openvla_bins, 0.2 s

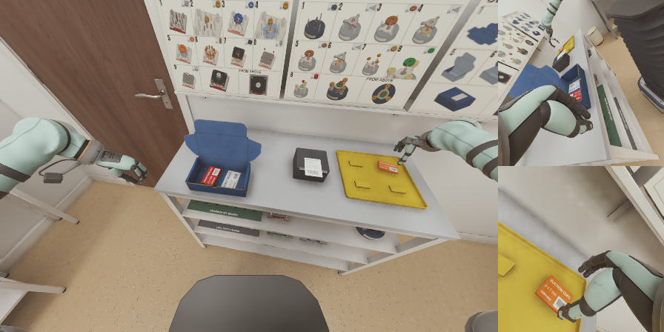R 578 -40 639, -1 65 76, 41 -69 60, 63, tips 13 1 105, 18 77 105, 3 77 105. L -339 43 503, 0 64 76, -98 17 -14, 2, tips 13 -32 104, 18 -47 106, 3 -47 105. Base. Head 0 45. Camera 548, 0 -65 -76

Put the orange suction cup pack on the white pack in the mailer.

129 135 137 129 129 129 200 128 128 128 128 128 128 128 128 128 128 128 128 128 128 128 8 128 128 128 128 128 128 128 128 128 128 128 128 128 128
